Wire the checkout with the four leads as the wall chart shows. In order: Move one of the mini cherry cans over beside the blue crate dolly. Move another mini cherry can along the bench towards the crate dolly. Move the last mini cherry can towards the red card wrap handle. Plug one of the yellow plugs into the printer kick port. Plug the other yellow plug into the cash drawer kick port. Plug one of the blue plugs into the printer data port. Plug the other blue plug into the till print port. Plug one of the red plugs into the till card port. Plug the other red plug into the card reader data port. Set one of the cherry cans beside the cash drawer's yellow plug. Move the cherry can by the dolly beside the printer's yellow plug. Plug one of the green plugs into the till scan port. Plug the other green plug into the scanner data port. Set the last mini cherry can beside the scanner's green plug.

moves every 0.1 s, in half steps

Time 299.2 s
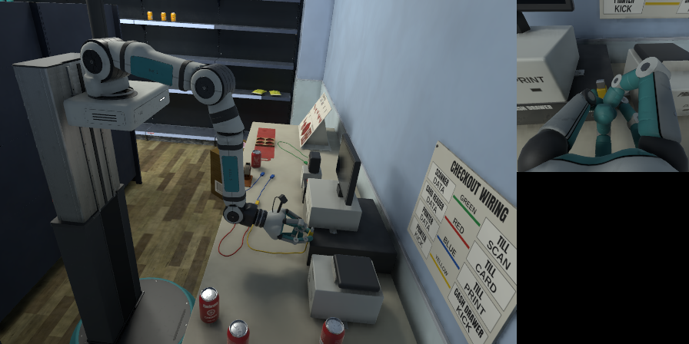C528 R550664454597521486475579444024t500520616i519490606m509513649r515481584l486496648e471551469

R508500499
R508500499
R506500499
R504502498
hold
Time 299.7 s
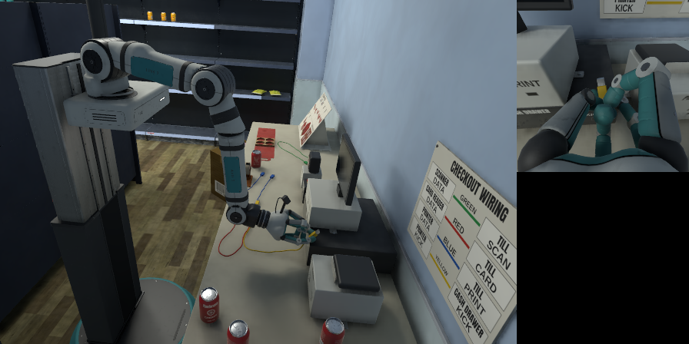C528 R552665454597521486475579444023t500520616i519490606m509513649r515481583l486496648e471552470

hold
hold
hold
R503498500
R506500499
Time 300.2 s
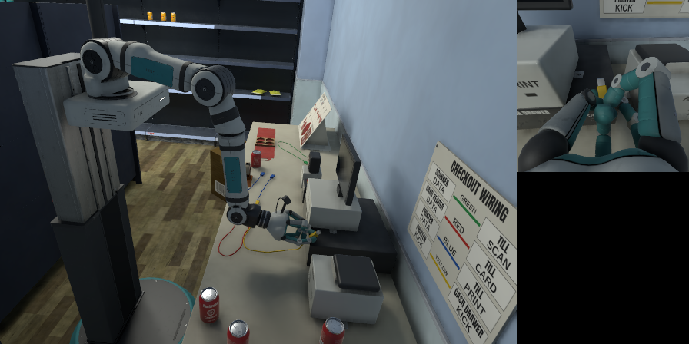C528 R553665454597521486475579444023t500520616i519490606m509513649r515481584l486496648e471552470

R506502499
R506502499
R506500499
R506500499
R503500500
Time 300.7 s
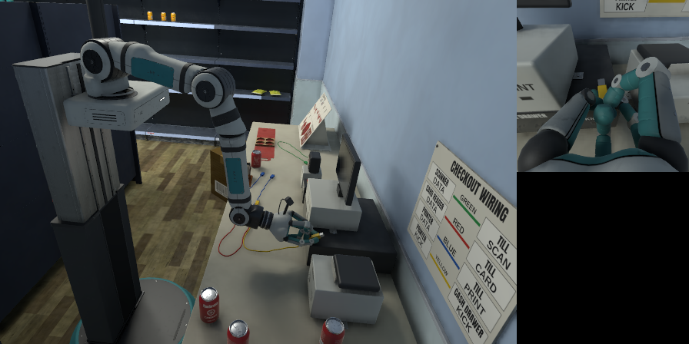C528 R555665454597521486475579444023t500520616i519490606m509513649r515481583l486496648e471553470

R503500500
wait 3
Rr498502509
hold
hold
Rm491487492l515504492
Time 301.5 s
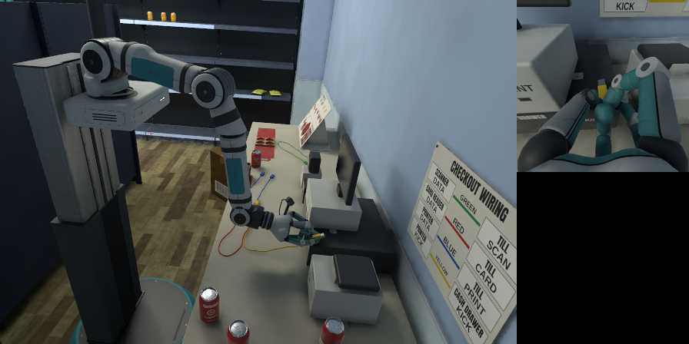C528 R555666454597521486475579444023t500520617i519490606m509513649r515481584l486496648e471554470

hold
hold
Rm490492493l511507493
hold
hold
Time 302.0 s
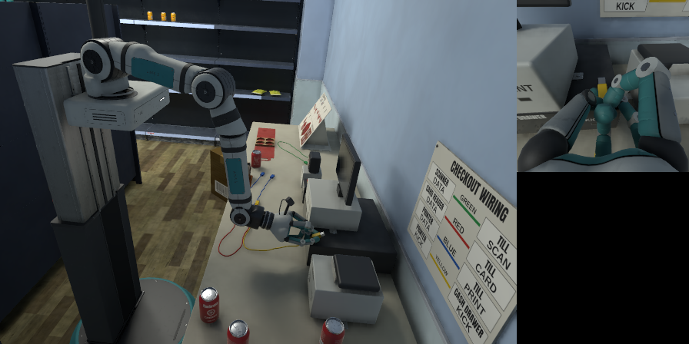C528 R556666454597521486475579444022t500520616i519490606m510509648r514482584l489494648e471554470

hold
hold
hold
R494494501
R492490501
R487486500
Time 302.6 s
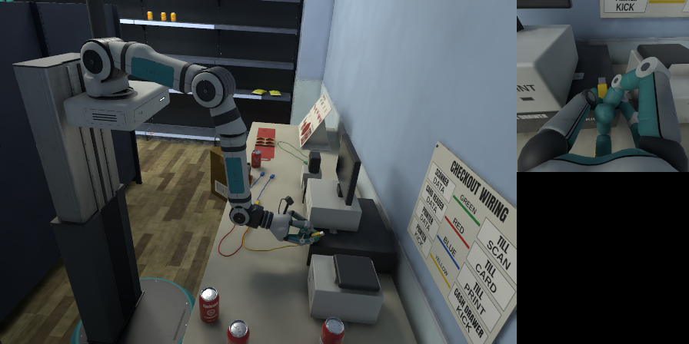C528 R555665454597521486475579444022t500520616i519490606m510510648r514482585l488494648e471553470

R486484499
R488490498
R494496501
hold
hold
